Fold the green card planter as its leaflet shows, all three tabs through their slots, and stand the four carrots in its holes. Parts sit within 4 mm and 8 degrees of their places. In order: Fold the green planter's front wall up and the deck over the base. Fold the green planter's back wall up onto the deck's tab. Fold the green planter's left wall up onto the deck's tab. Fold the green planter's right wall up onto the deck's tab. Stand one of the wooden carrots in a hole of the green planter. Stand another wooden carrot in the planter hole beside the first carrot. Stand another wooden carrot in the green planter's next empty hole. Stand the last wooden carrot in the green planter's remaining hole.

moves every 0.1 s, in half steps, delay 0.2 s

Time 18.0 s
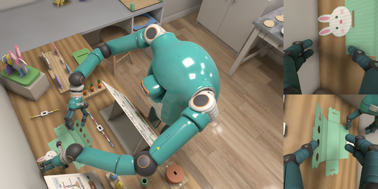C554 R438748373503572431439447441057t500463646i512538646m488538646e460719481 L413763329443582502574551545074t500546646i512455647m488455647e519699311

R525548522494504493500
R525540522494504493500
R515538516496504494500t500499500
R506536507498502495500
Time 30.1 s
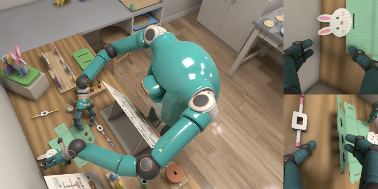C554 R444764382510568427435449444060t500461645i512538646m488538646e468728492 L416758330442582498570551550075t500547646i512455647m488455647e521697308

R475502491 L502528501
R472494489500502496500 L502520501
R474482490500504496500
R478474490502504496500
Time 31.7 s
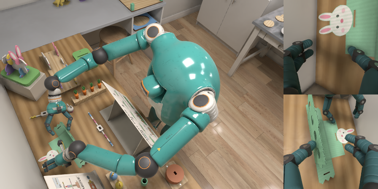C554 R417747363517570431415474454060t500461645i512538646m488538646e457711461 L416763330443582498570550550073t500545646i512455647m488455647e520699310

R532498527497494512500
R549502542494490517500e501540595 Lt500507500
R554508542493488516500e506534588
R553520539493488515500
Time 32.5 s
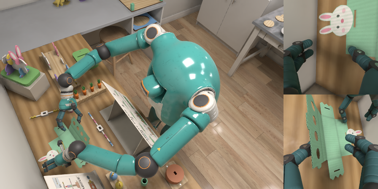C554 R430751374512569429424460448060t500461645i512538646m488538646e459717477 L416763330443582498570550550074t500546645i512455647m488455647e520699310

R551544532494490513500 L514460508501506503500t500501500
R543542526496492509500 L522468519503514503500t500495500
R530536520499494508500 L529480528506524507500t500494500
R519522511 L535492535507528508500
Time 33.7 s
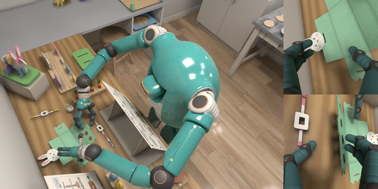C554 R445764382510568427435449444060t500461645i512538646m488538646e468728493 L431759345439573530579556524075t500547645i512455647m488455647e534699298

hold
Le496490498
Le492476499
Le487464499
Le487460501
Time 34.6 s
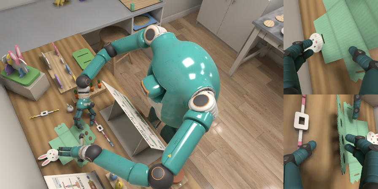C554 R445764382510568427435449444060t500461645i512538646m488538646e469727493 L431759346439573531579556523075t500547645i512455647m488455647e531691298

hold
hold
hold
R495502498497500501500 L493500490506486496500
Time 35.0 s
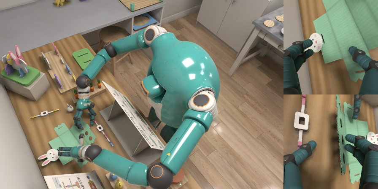C554 R445763382510568427435449444060t500461645i512538646m488538646e468728493 L431759346439573531579556523075t500547645i512455647m488455647e531689298

R487500494 L488498479511472494500
R485500493497500501500 L486500474514468493500
R485500493 L487502475514468493500
R485500493497500501500 L487500476514468493500
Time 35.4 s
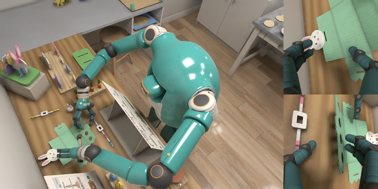C554 R443764382510567427435448444060t500461645i512538646m488538646e468728493 L430759343438573528578553533075t500547645i512455647m488455647e530689298

R487498494 L487500476512466492500
R487500494497500501500 L488502477512466492500
R485500493497500501500 L489502475513466495500
R485500493497500501500 L489504475513468495500
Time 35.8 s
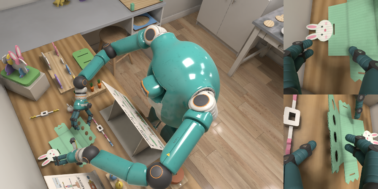C554 R440763380509566425436447445060t500461645i512538646m488538646e468728491 L427759338436575520570544556075t500547645i512455647m488455647e530691298

R485500493497500501500 L490504478512468492500
R486500492497500501500 L490508478512468492500
R485500493497500501500 L492510479512466492500
R487500494497500501500 L492510479514466493500
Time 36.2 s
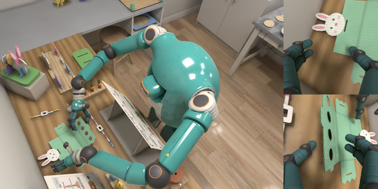C554 R437763379509565424436445446060t500461645i512538646m488538646e467728489 L424759333436576511555535576075t500547645i512455647m488455647e529693300

R487500494497500501500 L493512481513468495500
R486500492497500501500 L493514481511468494500
R486500492497500501500 L494514484511470494500
R487500494497500501500 L495518491507480494500
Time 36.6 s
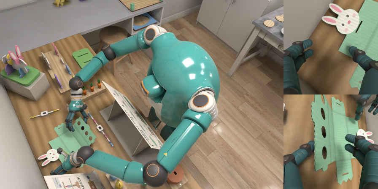C554 R434763377509563423436444447060t500461645i512538646m488538646e467728487 L422762328439579504536524590075t500547645i512455647m488455647e527696302

R485500493497500501500 L499524497
R483494488 L502522501500500500500
R481492483 L501520498
R481492483 L501512498
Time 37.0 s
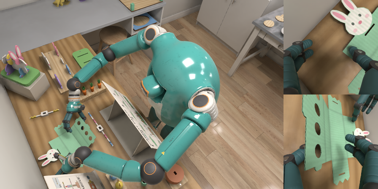C554 R431763376508561422437442448060t500461645i512538646m488538646e467728484 L421766326442581499523517596075t500547645i512455647m488455647e525698304

R480490482501502498500 Lt500499500
R477480483502504495500
R475468482505506489500
R475462482507508484500 Lt500500501
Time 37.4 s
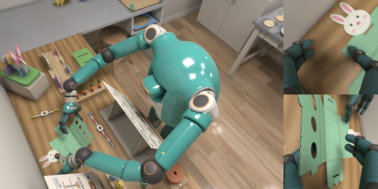C554 R427761372508561421436443448060t500461645i512538646m488538646e465726479 L421767326441581500523517596075t500547645i512455647m488455647e525699304

R473462481506510481500
R470468480508510482500
R467472476508510482500
R465474475508510482500
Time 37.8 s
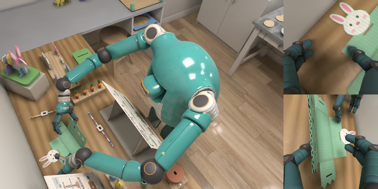C554 R422754369511564424428452450060t500460645i512538646m488538646e461720472 L421767326441581500523516596074t500546645i512455647m488455647e525699304

R465480475510512483500
R467484476509510484500t500501500 Lt500501500
R472490479508508488500
R484496486
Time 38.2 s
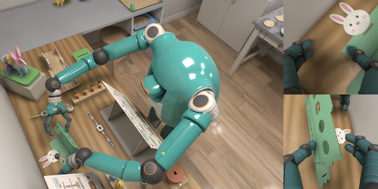C554 R415749364514567427418467453060t500460645i512538646m488538646e457712460 L421767326441581500523516596074t500546646i512455647m488455647e525699304

R494500495t500502500
hold
Lt500501501
hold
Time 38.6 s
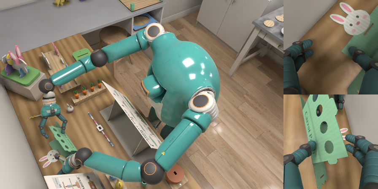C554 R412748361516569429415473455060t500460645i512538646m488538646e457706452 L421767326441581500523516596075t500547645i512455647m488455647e525699304

hold
hold
R496500498
hold
hold
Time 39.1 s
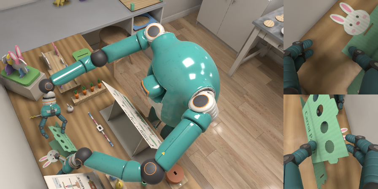C554 R411748361516569429415472455060t500461646i512538646m488538646e457706453 L421767326441581500523516596075t500547646i512455647m488455647e525699304

Lt500501500
hold
R496500498501500498500
R492498494501502498500
R487498490501502498500
R487500490
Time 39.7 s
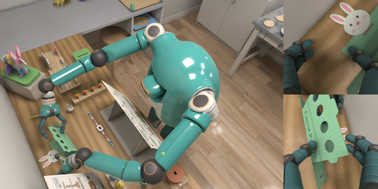C554 R411748361516569429415473455060t500461646i512538646m488538646e457706452 L421767326441581500523516596075t500547646i512455647m488455647e525699304

R497500497
R513504510498498504500
R525510522496494509500
R533514528492492514500e500546579
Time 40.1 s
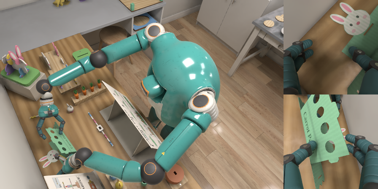C554 R410747359516569429415474455059t500461645i512538646m488538646e457703448 L421767326441581500523516596075t500547646i512455647m488455647e525699304

R536518527491490516500e505544577
R536522527490488517500
R534522526494492513500 L501504498
R532514527499498502500 L503490499
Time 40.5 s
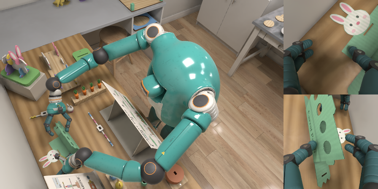C554 R417750365513566426421462452059t500462645i512538646m488538646e457712463 L421767326441581500523516596075t500547645i512455647m488455647e525699304

R533512528502502495500t500499500 L504474502496504500500
R534514531505504494500 L504462506494512504500
R534516531506504492500 L506466511491522505500t500499500
R533518528506504492500 L506474516489530506500
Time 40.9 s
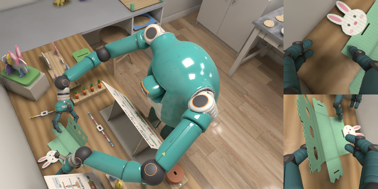C554 R424754371513566426422461451059t500461645i512538646m488538646e460719474 L422763326441581500525518595076t500547646i512455647m488455647e526697303

R531520525506504492500 L507482519486534507500
R529522524503504493500 L510488522486534507500
R527520523503504493500 L511492525486534507500
R521516521504504495500 L513494525486534507500e508486493
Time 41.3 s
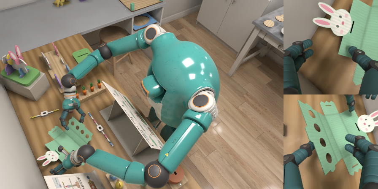C554 R432757378514569429418467452060t500461645i512538646m488538646e462721482 L424758330438578506544528585075t500547646i512455647m488455647e528693300

R516512514503502497500 L512498527488534508500e508486493
L514498528488534508500
L515502529486534507500
L514498528486534507500
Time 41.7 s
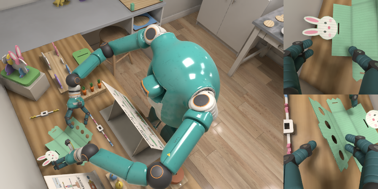C554 R436760381514570430416470454060t500461645i512538646m488538646e464723487 L426756336436575515562539568075t500547646i512455647m488455647e530691298

L514502528489534506500
L514506528488534508500
L514510528486534507500
L513516525486534507500
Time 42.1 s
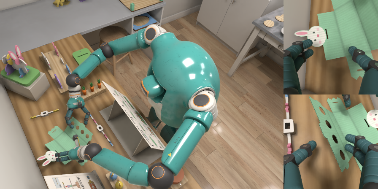C554 R436760381514570430416471454060t500461645i512538646m488538646e464723487 L429756342436573524574549546075t500547646i512455647m488455647e531689297

L509512519491526505500
L505508509495514502500
hold
L500502500500500500500
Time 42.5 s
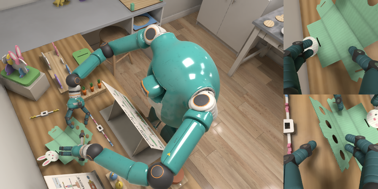C554 R436760381514570430416471454060t500461645i512538646m488538646e464723487 L432759347439573531579556525075t500547646i512455647m488455647e531689297

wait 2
L500500500
hold
R502502501 L500498500
hold
R502500501
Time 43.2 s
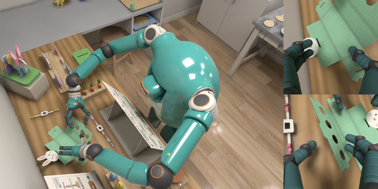C554 R436760381514570430416471454060t500461645i512538646m488538646e464723487 L432759347439573531579556525075t500547646i512455647m488455647e531689298

hold
R500500500
R496502500
R473502506503498503500 L500502500500496500500
R447504511502496510500 L498504499500494500500
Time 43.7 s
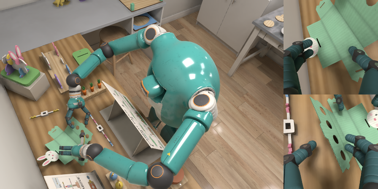C554 R436760381514570430416471454060t500461645i512538646m488538646e464723487 L432759347439573531579556525075t500547646i512455647m488455647e531689297

R428504514505496513500 L498504499500492500500
R419506514506496516500 L498504499500492500500
R418506507506496516500 L498502499500492500500
R419506494506496516500 L500504500500492500500
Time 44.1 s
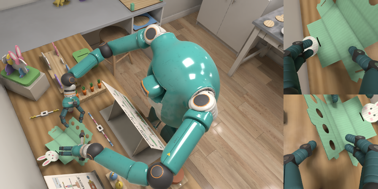C554 R426761383512572432419467451060t500461645i512538646m488538646e462721484 L432759347438573528578556528075t500547646i512455647m488455647e531689298

R430502466505496518500 L500504500500492500500
R446500440505496518500 L500506500500492500500
R467500423506496516500 L499504497500492500500
R482502419506496516500 L499504497500492500500
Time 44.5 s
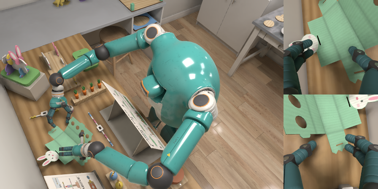C554 R409762381505576435426459447060t500461645i512538646m488538646e458715472 L431760346436573525576556532075t500547646i512455647m488455647e531691298

R492502431505498513500 L498504499498492499500
R496504446504498511500 L500506500498494499500
R498514471 L500512500500496500500
R500522491501500503500 L500522500
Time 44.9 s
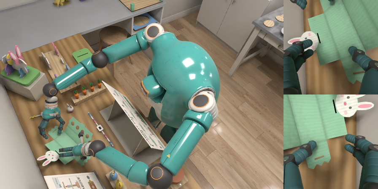C554 R404763365499578438432454443060t500461645i512538646m488538646e458709452 L431761346435573520574556537075t500547646i512455647m488455647e531693298

R501516503499504502500 L501518503500502500500
R506508507500506500500 L504512502498504499500
R509508515500508500500 L505510504500508500500t500503500
R512506521500510500500e491520559 L506508507500512500500t500505500
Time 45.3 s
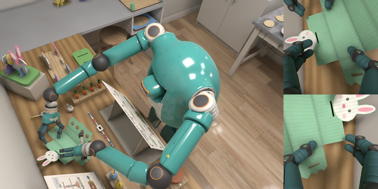C554 R404765361497579438433452443059t500462645i512538646m488538646e460709447 L431763346435573520574556538072t500544645i512455647m488455647e531695299

R518506528500514500500t500495501 L508506510500514500500t500507500
R523504532500516500500t500494501 L511506514498516499500t500510500
R526504534501518498500t500493501 L513506515498518499500t500511500
R525504531501518498500t500492501 L512506512500518500500t500512500
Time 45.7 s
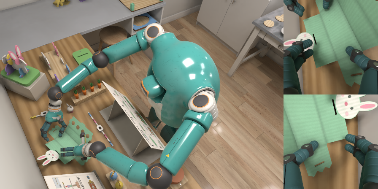C554 R406766365492579439429452448055t500465645i512538646m488538646e458713458 L432763348436573525577556532069t500541645i512455647m488455647e531693298

R523506528500514500500t500491501 L510506511500516500500t500512500e496484500
R522506525500512500500 L511508509500512500500t500512500e495486502
R517506521501510498500t500491500 L507508508500510500500t500513500e497492501
R511504514503506499500t500490500 L506506505t500513500
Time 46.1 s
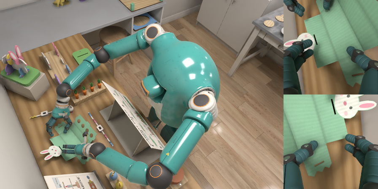C554 R411765371485578440423452457057t500464645i512538646m488538646e459716470 L434763351440573532580556522071t500543645i512455647m488455647e530690298

R507492510 L505494502t500513500
R504480511501500498500 L504482502498502499500
R509480528496500494500 L500482500
R518490552493498490500t500503500 L499488502500502500500t500501500
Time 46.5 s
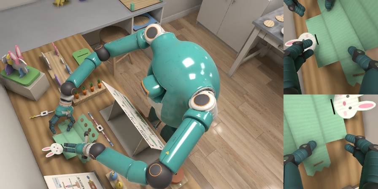C554 R414765374482579442421453460062t500459645i512538646m488538646e459717474 L435762352441573535581556519076t500548645i512455647m488455647e530688298

R531502571491496485500t500506500 Lt500493500
R543504574490496482500 L502500501500502500500t500491500
R561504560489494482500e524508579
R574502540489494480500 Lt500496500
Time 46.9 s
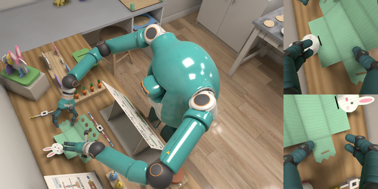C554 R417762384488578438419457461063t500457645i512538646m488538646e460717485 L436760352442573536581556518082t500554645i512455647m488455647e530686298

R578498507491496481500t500501500 L500502500
R575494479490496482500
R563494467491496485500
R548496471494496489500
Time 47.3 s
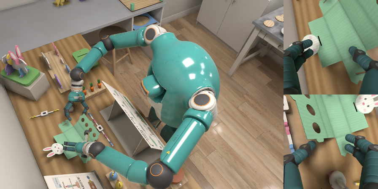C554 R432762392500574432415465462060t500460645i512538646m488538646e465720499 L436760352442573536581556517075t500547645i512455647m488455647e530686298

R527498484497498492500
hold
hold
R500500500
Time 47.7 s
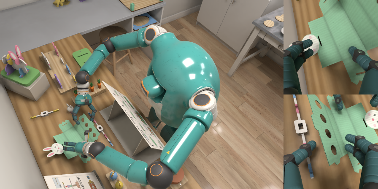C554 R443760387508570429413471461060t500461645i512538646m488538646e466722497 L436760352442573536581556517075t500547645i512455647m488455647e530686298

R500500500500498500500 L500502500500498500500
R494500499500496500500 L504508500500490500500
R487498499501492498500 L507516499500484500500
R484498497501490498500 L503522497500488500500
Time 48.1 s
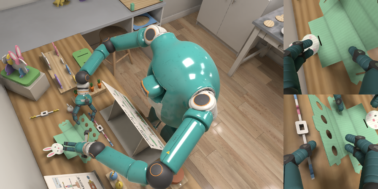C554 R443760387509570429413471460060t500461645i512538646m488538646e466722497 L436760352441573535581556518075t500547645i512455647m488455647e530686298

R486498496501492498500 L501524498
R488496497502498496500 L500518500
R490494498503504493500
R485484493505512485500 Lt500506501
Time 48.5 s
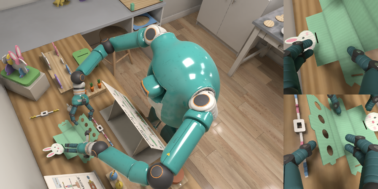C554 R440760386514570430415472455060t500461645i512538646m488538646e465721494 L436763352439573531579556524070t500542645i512455647m488455647e531690298

R478476490506520476500 L499512497t500508501
R472474485508524473500 Lt500509501
R470478484511524472500 Lt500510501
R468482483510522474500 Lt500511501
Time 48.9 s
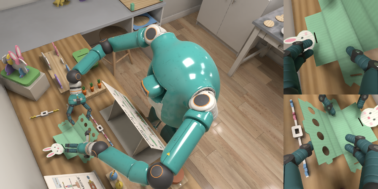C554 R437756385516571431408486464060t500461645i512538646m488538646e463719491 L437763352439573531580555524069t500541645i512455647m488455647e531690298

R467486481510524474500 Lt500512501
R467490481512524474500 Lt500512501
R468494479512524474500 Lt500513501
R469498482511524476500 Lt500514500
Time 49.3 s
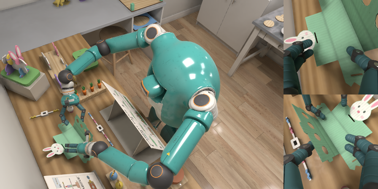C554 R430752381519572434402508480060t500461645i512538646m488538646e459716483 L436763352439573531580556524070t500542645i512455647m488455647e531690298

R472502485511526476500 Lt500514500
R478504490513526477500 Lt500515500
R484504493514526478500t500501500 Lt500515499
R485506495514526480500 Lt500516499
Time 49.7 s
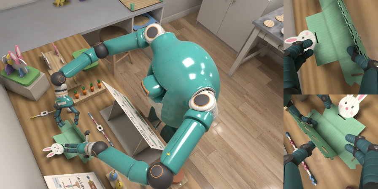C554 R424753377521574437404527500060t500460645i512538646m488538646e457712475 L436763352439573531580556524071t500543646i512455647m488455647e531690298

R487508494514528480500 Lt500516499
R489510495514528480500 Lt500516499
R489510495513528482500 Lt500516499
R491514496513528482500e496488485 Lt500517499
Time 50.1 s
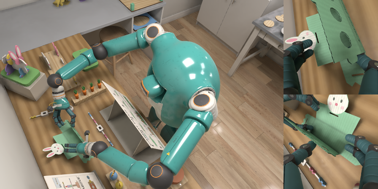C554 R422754376521577440412541522060t500460645i512538646m488538646e456710470 L436763352439573531579556524073t500544646i512455647m488455647e531690298

R491516496514528480500e496488485
R492514499514528480500t500502500e498494484
R495516498515530482500
R495514498514530484500
